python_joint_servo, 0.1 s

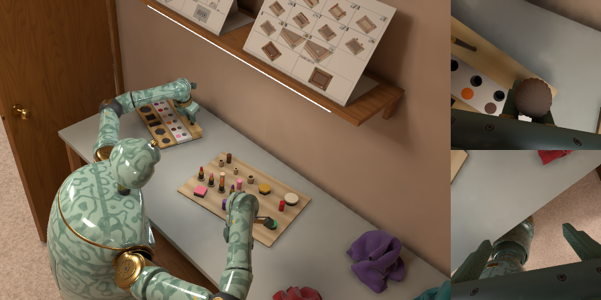R joints 136 54 -91 118 -108 129 -159, 417 -232 199, 0 0 -100, 0 -100 0, 110. L joints 93 85 -67 92 110 -103 -111, 510 582 82, 29 18 -94, 52 -86 0, 16. Torso joints 205. Base. Camera 25 -1054 1413, 28 70 -66, 94 -33 5
right.servo_j([2.375, 0.947, -1.582, 2.063, -1.881, 2.251, -2.780])
right.gripper.move(0.110)
left.servo_j([1.623, 1.481, -1.177, 1.604, 1.912, -1.804, -1.931])
left.gripper.move(0.016)
torso.move(0.205)
base.move(0.000, 0.000, 0.000)

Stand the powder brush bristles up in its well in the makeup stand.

left.servo_j([1.623, 1.482, -1.177, 1.603, 1.911, -1.803, -1.933])
left.gripper.move(0.044)
